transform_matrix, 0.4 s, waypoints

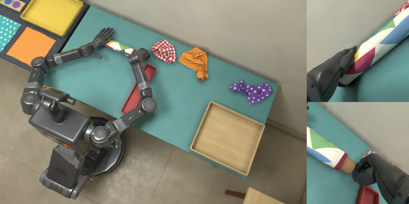R 676 -168 39, 0 0 -100, 100 -2 0, 14, tips 15 32 124, 21 61 125, 4 61 126, -12 62 122, -28 64 109. L 701 122 -5, 43 -9 -90, -88 17 -43, 27, tips 51 -105 74, 26 -141 100, 4 -153 102, -17 -145 97, -40 -123 85. Base. Camera -3 -558 1626, 26 11 -96, 42 -91 1
right matrix: 0.020 1.000 -0.001 0.676 1.000 -0.020 -0.005 -0.168 -0.005 -0.001 -1.000 0.039; gripper: 0.014; thumb: 0.015 0.032 0.124; index: 0.021 0.061 0.125; middle: 0.004 0.061 0.126; ring: -0.012 0.062 0.122; little: -0.028 0.064 0.109
left matrix: -0.192 -0.884 0.426 0.701 -0.981 0.171 -0.087 0.122 0.004 -0.435 -0.900 -0.005; gripper: 0.027; thumb: 0.051 -0.105 0.074; index: 0.026 -0.141 0.100; middle: 0.004 -0.153 0.102; ring: -0.017 -0.145 0.097; little: -0.040 -0.123 0.085
base: 0.000 0.000 0.000

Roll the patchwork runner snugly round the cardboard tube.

right matrix: 0.020 1.000 -0.001 0.675 1.000 -0.020 -0.005 -0.161 -0.005 -0.001 -1.000 0.039; index: 0.021 0.061 0.126; little: -0.028 0.065 0.109
left matrix: -0.191 -0.881 0.433 0.701 -0.982 0.171 -0.083 0.122 -0.001 -0.441 -0.898 -0.006; gripper: 0.028; thumb: 0.052 -0.105 0.074; index: 0.027 -0.144 0.096; ring: -0.018 -0.145 0.098; little: -0.039 -0.122 0.085
